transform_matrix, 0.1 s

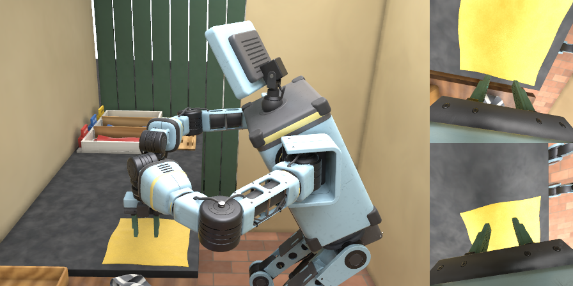R 505 68 893, -1 0 -100, -100 1 1, 47. L 509 260 893, 0 0 -100, -100 1 0, 47. Base. Camera 341 1270 1569, -2 -93 -36, -100 1 3
right matrix: -0.007 -1.000 -0.012 0.505 -1.000 0.007 0.001 0.068 -0.001 0.012 -1.000 0.893; gripper: 0.047
left matrix: -0.006 -1.000 -0.003 0.509 -1.000 0.006 -0.004 0.260 0.004 0.003 -1.000 0.893; gripper: 0.047
base: 0.000 0.000 0.000

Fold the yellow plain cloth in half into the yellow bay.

right matrix: -0.015 -1.000 -0.002 0.505 -1.000 0.015 0.002 0.068 -0.002 0.002 -1.000 0.867
left matrix: -0.015 -1.000 -0.003 0.510 -1.000 0.015 -0.003 0.259 0.003 0.003 -1.000 0.867
